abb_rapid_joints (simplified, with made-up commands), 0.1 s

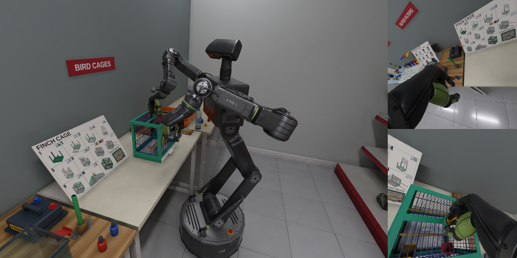R joints 125 18 -117 118 89 -92 144, 422 -106 282, 5 0 -100, 62 -78 4, 41, tips 15 19 124, 21 75 125, 4 75 125, -13 76 121, -28 78 110. L joints 75 97 -51 122 88 -77 27, 376 411 352, -1 0 -100, -100 1 1, 10, tips 15 -29 125, 15 -64 126, 6 -43 74, -9 -40 66, -22 -39 60. Torso joints 469. Base. Camera 461 1068 691, -22 -88 -41, -97 22 5
T_ROB_R: MoveAbsJ [125.5,17.7,-117.4,118.1,88.8,-92.4,144.0], v10, fine, tool0;
T_ROB_R: g_MoveTo 41.2;
T_ROB_R: Set_thumb [14.8,18.8,124.1];
T_ROB_R: Set_index [21.4,74.7,125.3];
T_ROB_R: Set_middle [3.9,75.3,125.4];
T_ROB_R: Set_ring [-12.6,75.7,121.2];
T_ROB_R: Set_little [-27.7,77.9,109.6];
T_ROB_L: MoveAbsJ [75.5,97.1,-50.6,122.0,88.5,-77.2,26.7], v10, fine, tool0;
T_ROB_L: g_MoveTo 10.1;
T_ROB_L: Set_thumb [15.4,-28.7,124.9];
T_ROB_L: Set_index [15.4,-64.4,125.7];
T_ROB_L: Set_middle [6.1,-43.3,74.3];
T_ROB_L: Set_ring [-9.5,-40.0,65.9];
T_ROB_L: Set_little [-21.6,-39.0,59.7];
Set_torso [468.7];
Set_base [0.0,0.0,0.0];

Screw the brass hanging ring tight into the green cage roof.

T_ROB_R: MoveAbsJ [126.6,25.6,-117.8,127.4,75.3,-82.9,124.7], v400, fine, tool0;
T_ROB_R: g_MoveTo 42.4;
T_ROB_R: Set_thumb [14.9,17.8,124.0];
T_ROB_R: Set_index [21.4,75.3,125.3];
T_ROB_R: Set_middle [3.9,75.8,125.4];
T_ROB_R: Set_ring [-12.6,76.3,121.2];
T_ROB_R: Set_little [-27.6,78.8,109.6];
T_ROB_L: MoveAbsJ [75.5,97.0,-50.6,122.0,88.4,-77.2,26.7], v10, fine, tool0;
T_ROB_L: g_MoveTo 9.8;
T_ROB_L: Set_thumb [14.9,-27.9,124.9];
T_ROB_L: Set_index [15.3,-64.1,125.6];
T_ROB_L: Set_middle [6.0,-43.0,73.8];
T_ROB_L: Set_ring [-9.5,-40.0,66.0];
T_ROB_L: Set_little [-21.5,-39.0,59.8];
Set_base [-0.1,0.0,0.0];
